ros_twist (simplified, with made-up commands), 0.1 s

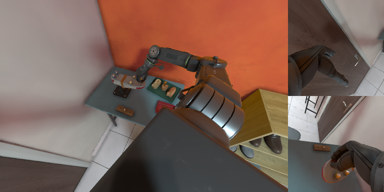R 437 -432 991, 2 0 -100, 38 92 1, 8, tips 12 26 104, 20 45 105, 5 49 105, -8 36 47, -18 35 42. L 367 434 1552, 0 0 -100, -100 0 0, 81, tips 13 10 103, 18 -89 104, 3 -89 105, -11 -90 102, -24 -88 86. Base. Head -50 54. Camera 100 -56 1523, 38 -44 -81, -76 -65 0

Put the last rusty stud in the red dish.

right_twist: {linear: {x: -0.149, y: -0.032, z: -0.096}, angular: {x: -0.01, y: -0.07, z: 0.41}}
right_gripper: {position: 0.000}
right_thumb: {thumb_x: 0.000, thumb_y: 0.000, thumb_z: 0.000}
right_index: {index_x: 0.000, index_y: 0.000, index_z: 0.000}
right_middle: {middle_x: 0.000, middle_y: 0.000, middle_z: 0.000}
right_ring: {ring_x: 0.000, ring_y: 0.000, ring_z: 0.000}
right_little: {little_x: 0.000, little_y: 0.000, little_z: 0.000}
left_twist: {linear: {x: -0.006, y: -0.002, z: 0.002}, angular: {x: 0.00, y: 0.00, z: 0.00}}
left_gripper: {position: 0.081}
left_thumb: {thumb_x: 0.000, thumb_y: 0.000, thumb_z: 0.000}
left_index: {index_x: 0.000, index_y: 0.000, index_z: 0.000}
left_middle: {middle_x: 0.000, middle_y: 0.000, middle_z: 0.000}
left_ring: {ring_x: 0.000, ring_y: 0.000, ring_z: 0.000}
left_little: {little_x: 0.000, little_y: 0.000, little_z: 0.000}
cmd_vel: {linear: {x: 0.000, y: 0.000}, angular: {z: 0.00}}
head: {pan: 0.00, tilt: 0.00}
